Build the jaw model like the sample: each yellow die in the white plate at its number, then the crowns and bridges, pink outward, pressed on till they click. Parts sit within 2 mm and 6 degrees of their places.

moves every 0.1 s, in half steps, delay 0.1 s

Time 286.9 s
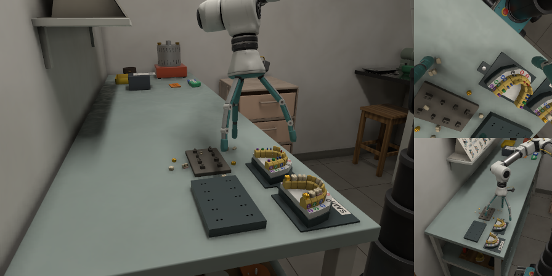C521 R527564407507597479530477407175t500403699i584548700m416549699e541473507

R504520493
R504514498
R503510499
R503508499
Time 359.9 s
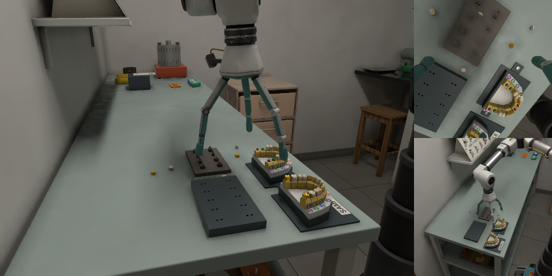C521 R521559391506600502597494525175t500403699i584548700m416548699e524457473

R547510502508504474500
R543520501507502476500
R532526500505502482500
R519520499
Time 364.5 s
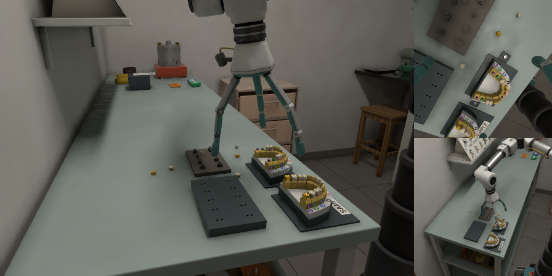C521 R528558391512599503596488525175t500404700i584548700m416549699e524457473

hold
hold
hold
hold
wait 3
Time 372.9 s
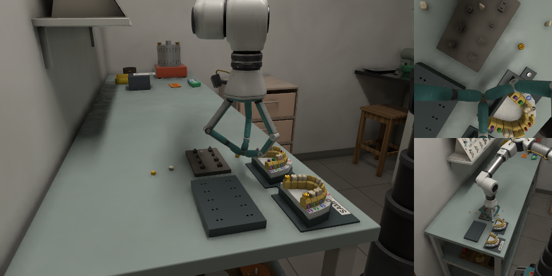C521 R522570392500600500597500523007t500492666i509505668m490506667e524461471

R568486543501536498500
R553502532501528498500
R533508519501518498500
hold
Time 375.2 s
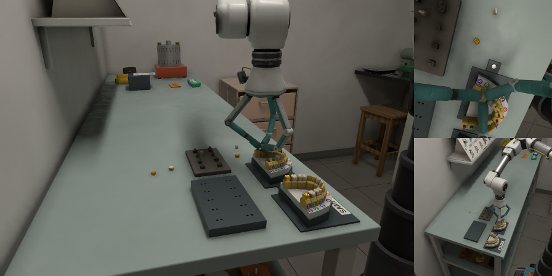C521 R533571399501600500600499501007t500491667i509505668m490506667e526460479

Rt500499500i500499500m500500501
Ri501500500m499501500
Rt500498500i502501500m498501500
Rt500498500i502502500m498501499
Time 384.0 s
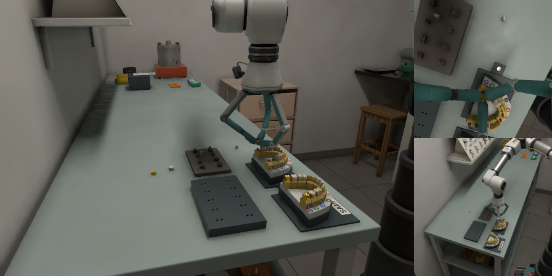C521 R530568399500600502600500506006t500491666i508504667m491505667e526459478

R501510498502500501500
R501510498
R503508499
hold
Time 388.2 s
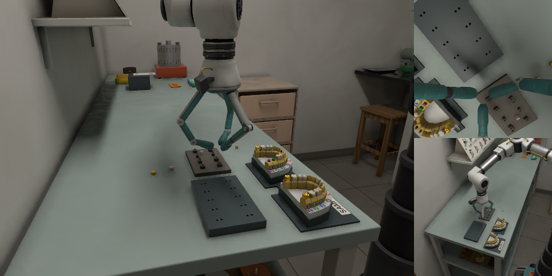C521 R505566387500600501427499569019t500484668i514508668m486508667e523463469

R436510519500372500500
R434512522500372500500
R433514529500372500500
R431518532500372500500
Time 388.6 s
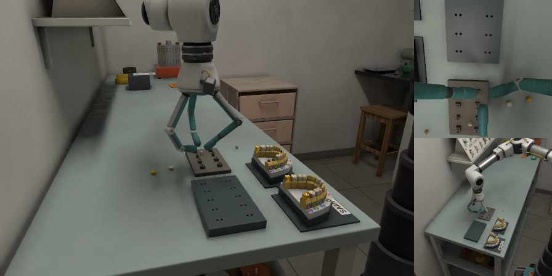C521 R496567390500600501401500517019t500484668i514508668m486508667e523465469

R432522535499374502500
R437526533499384502500
R446530529500400500500
R458532522500424500500
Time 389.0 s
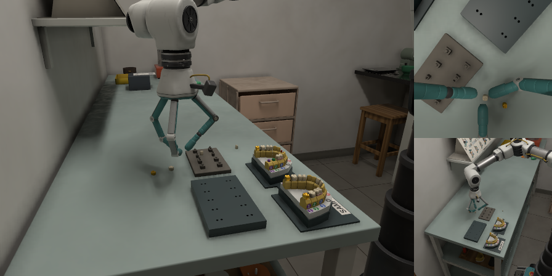C521 R486571395500600500411500454019t500484668i514508668m486508667e523469471

R471534514500446500500e498522492
R484524507
R494514503
hold
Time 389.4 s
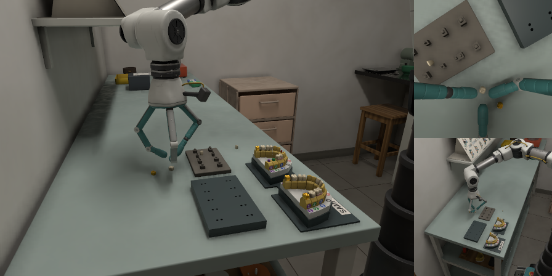C521 R481576398501600500428500431019t500484668i514508668m486508667e523473470

hold
hold
hold
R504512498
R504528498
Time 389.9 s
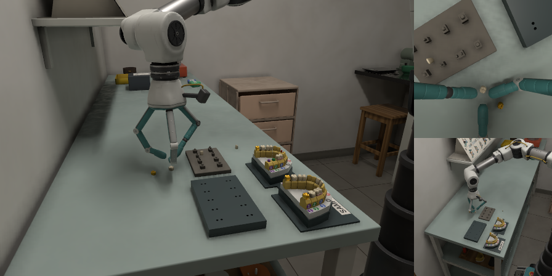C521 R481576398500600500428500430019t500484668i514508668m486508667e523473470

R503536499
R503532499
R501522498
R503514499
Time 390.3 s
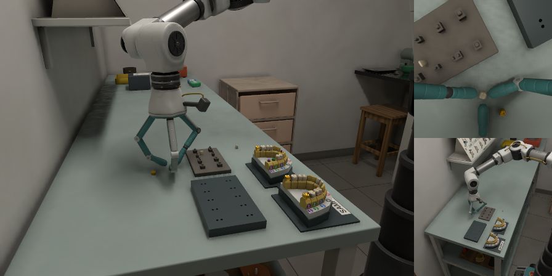C521 R481582398500600500428500430019t500484668i514508668m486508667e523476470

R503508499
R503504499
hold
hold
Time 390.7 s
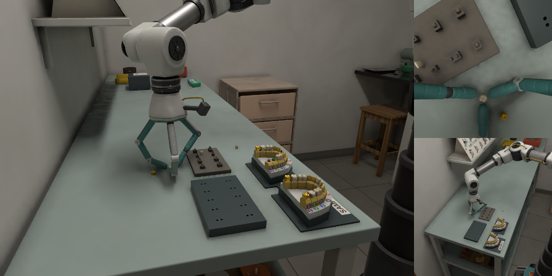C521 R481583398500600500428500430019t500484668i514508668m486508667e523477469

hold
Rt500503500i497499500m502499500
Rt500505500i496497500m504498500
Rt500505500i496497500
Rt500505500i496497500m504498500
Rt500505500i495498500m504497500
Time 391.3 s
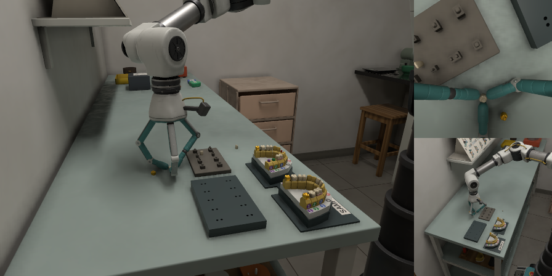C521 R481583398500600500428500430011t500489668i510506668m489506667e523477469

Rt500501499i499500499m501499499
Rt500502497i496498497m504498497
Rt500503496i495497496m505497496
Rt500504498i496497497m504498497
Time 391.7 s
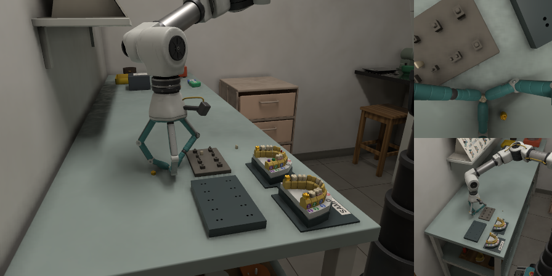C521 R481583398500600500428500430008t500491667i509505667m490506667e523477469

Rt500503499m504498498
hold
hold
R502494497
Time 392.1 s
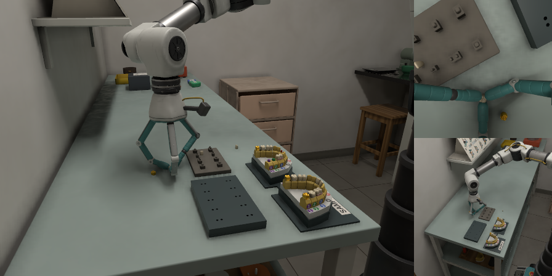C521 R481583398500600500428500430007t500491667i509505667m490505667e523477469

R502488497
R502482497
R503476499
R503470499
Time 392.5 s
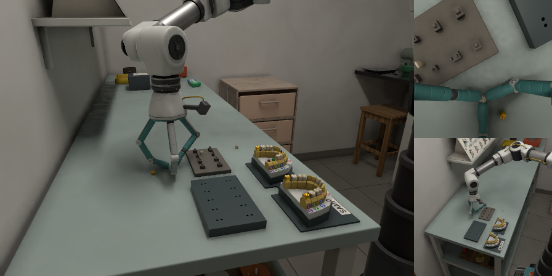C521 R481582398500600500428500430007t500491666i509505667m490506667e523476469

R503466499
R503472499
hold
R503490499500498500500
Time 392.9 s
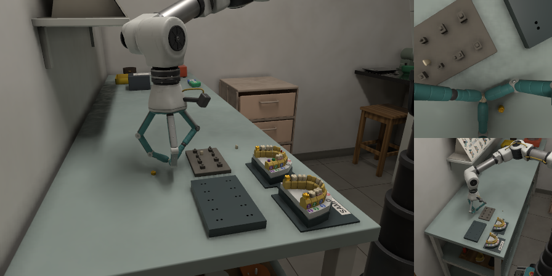C521 R481578398500600500428500430007t500491666i509505667m490506667e523474470

hold
hold
hold
R508484498502510501500
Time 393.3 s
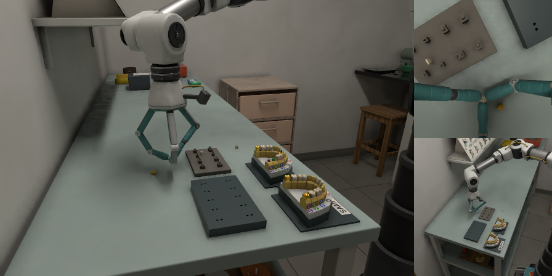C521 R481577398500600500429500430007t500491666i509505667m490506667e523474470

R514472496502522501500t500502499i495498497m505498497
R525464493500544500500
R535462490500564500500
R549464487500586500500
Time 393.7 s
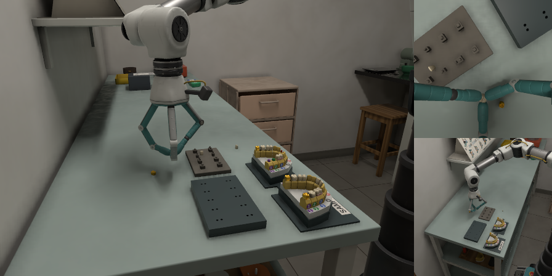C521 R483574398500600500420500440007t500491667i509505667m490506667e523472471

R560468484500602500500e503474511
R565474482500612500500e502474508
R567476483500618500500e504472509
R569480484500622500500
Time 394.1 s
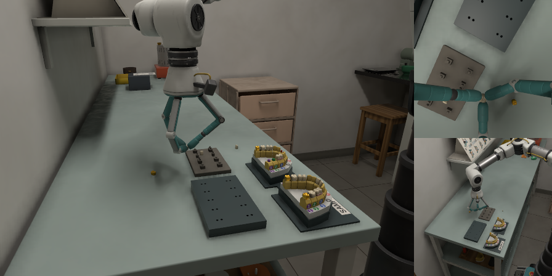C521 R491569395500600500401500488007t500491667i509505667m490506667e524468473

R569482484500622500500
R570488482501622498500
R570490482501622498500
R568490481500622500500e500486500
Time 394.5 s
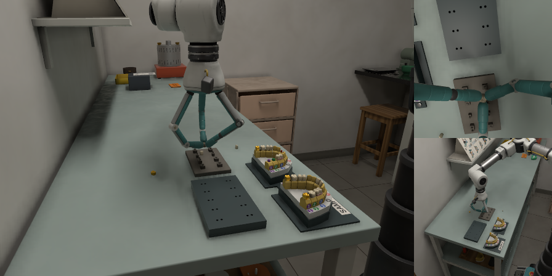C521 R501567393500600500413500549007t500491667i509505667m490506667e524464473

R568492481500622500500e500484496
R569492484500622500500t500501500m506499497
R567492483500624500500
R570496482500624500500
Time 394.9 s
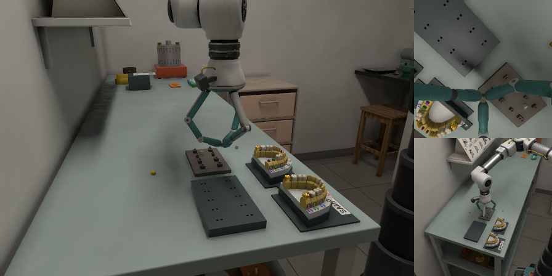C521 R511566391500600500460500592008t500491667i509505667m491506667e524462473

R570498482500622500500e496492486
R570498482500622500500e496492486
R570500482502622501500e496492484
R569500484502622501500e496496479
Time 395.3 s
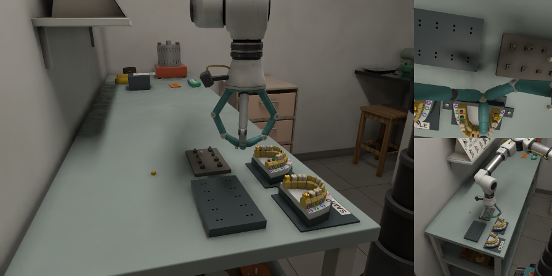C521 R522566388500600500523500597008t500491667i509505667m491506667e524460471

R567502483502620501500e495498481
R560504484500610500500e497498482
R555506485500596500500
R543508490500576500500
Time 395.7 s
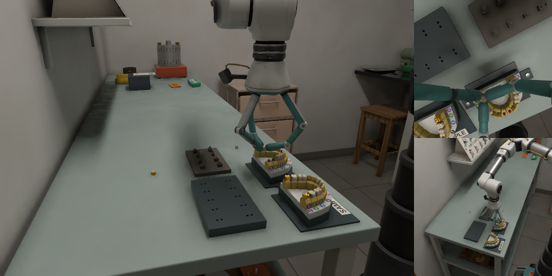C521 R531567386500600501575500566008t500491667i509505667m491506667e523460467

R533510491500556500500
R520508493500536500500m505497497
hold
hold
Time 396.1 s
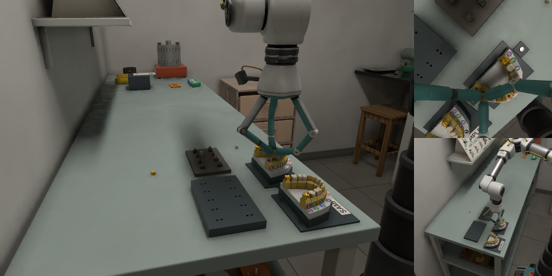C521 R536568385500600501591500541008t500491667i509505667m491506667e522460464

Rm505498497
R503498499
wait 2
R503502499
R500506500
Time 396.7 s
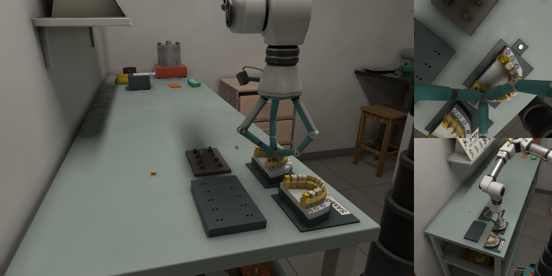C521 R536568385500600501592500539008t500491667i509505667m491506667e522460464

R502508501
R501508498
R503508499
hold
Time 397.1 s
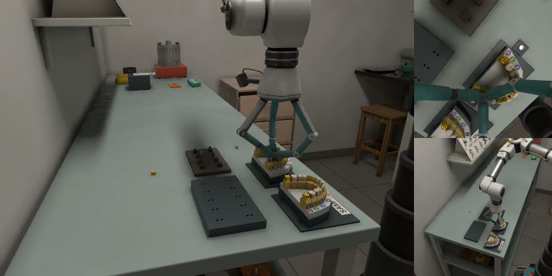C521 R536569385500600501592500540008t500491667i509505667m491506667e522461464

hold
hold
hold
Rt500501500i497499499m503499499
Rt500501500i499500500m501500500
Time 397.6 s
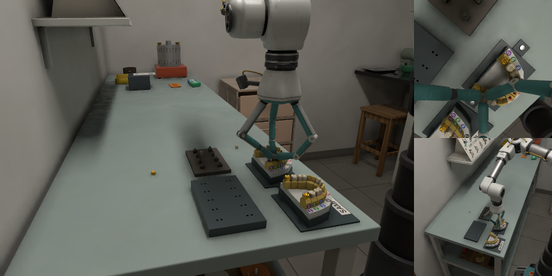C521 R536570385500600501592500540008t500491667i509505667m491506667e522462464

Rt500499500i501500500m499500500
Rt500498500i502501500m498501500
Rt500497500i502501500m498501500
Rt500497500i503502500m497502500
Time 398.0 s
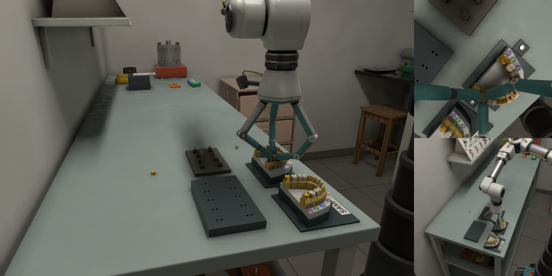C521 R536570385500600501592500540010t500489668i510505667m490506667e522462464

Rt500496500i503502500
Rt500496500i503502500m498501500
hold
Rt500499500
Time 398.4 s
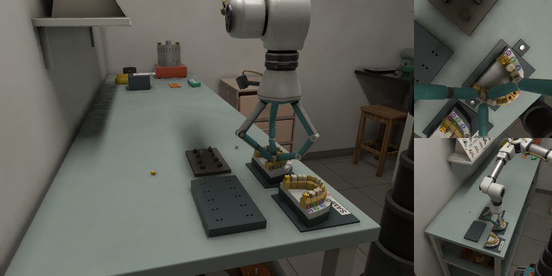C521 R536570385500600501592500540018t500485668i513507667m487508667e522462464

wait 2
R501494498
R501488498
R501482498
R498476499
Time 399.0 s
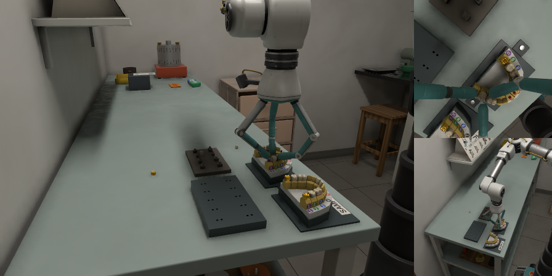C521 R536570385500600501592500540020t500484668i514508668m486508667e522461464

R476472502500494500500
R446472506500486500500
R407478509500474500500
R377484513500466500500e506502529
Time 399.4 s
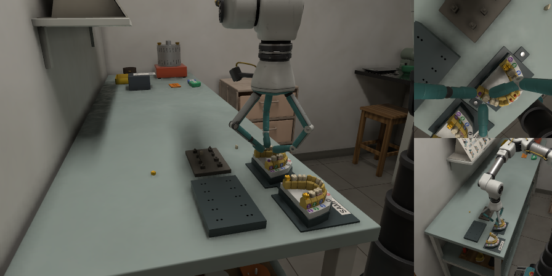C521 R531566386500600501590500543020t500484668i514508668m486508667e523460466

R355492516500462500500e504508521
R344498519500460500500
R341504520500458500500
R339510521499456502500
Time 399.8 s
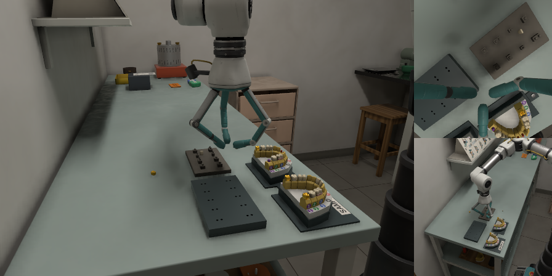C521 R510565388501600501580499560020t500484668i514508668m486508667e523460469

R340518522499456502500
R344528519499458502500
R362536516499462502500
R385542515499468502500
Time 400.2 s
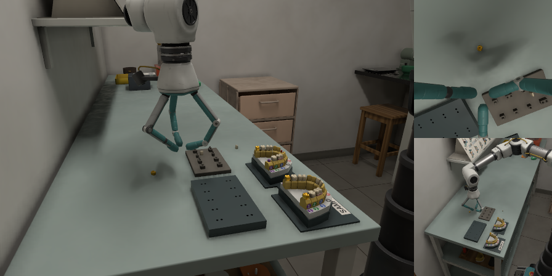C521 R485568391501600500565499576020t500484668i514508668m486508667e522466467

R421544510500478504500
R450540506500486504500
R476530502
hold
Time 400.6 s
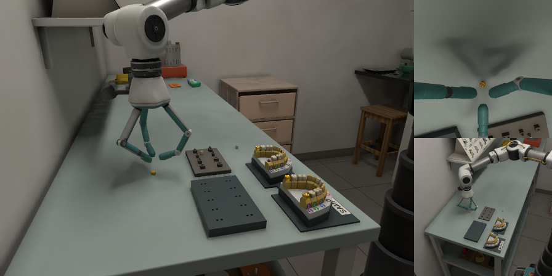C521 R472575393501600500555500583020t500484668i514508668m486508667e521473462

hold
hold
hold
R504514498500498500500
R504528498500496500500
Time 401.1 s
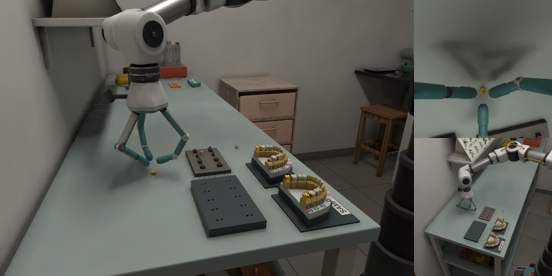C521 R471576393500600500554500584020t500484668i514508668m486508667e521474461

R504534498
R504530498
R504522498
R504516498
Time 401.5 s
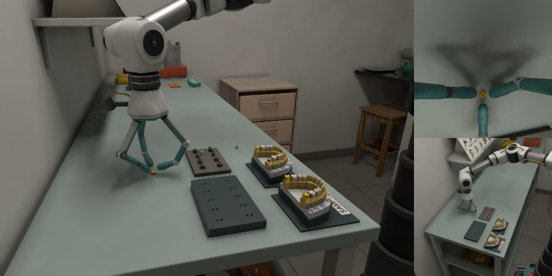C521 R471581393500600500553500585020t500484668i514508668m486508667e521477460

hold
R501504498
hold
hold
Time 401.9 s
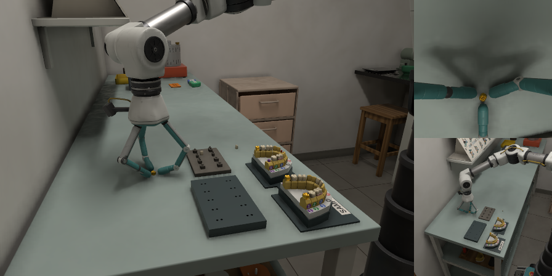C521 R471583393500600500553500585020t500484668i514508668m486508667e521478460

hold
Rt500503500i497499500m502499500
Rt500505500i495498500m504497500
Rt500505500
R504498498t500505500i496497500m504498500
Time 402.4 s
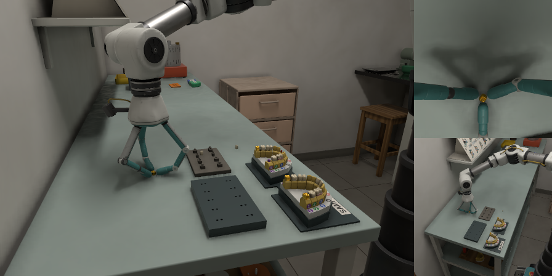C521 R471583393500600500553500585013t500487668i511507668m489506667e521478460

Rt500505500i496497500m504498500
Rt500505500i496497500m504498500
Rt500501499i498499499m502499499
Rt500503496i495497496m504497496
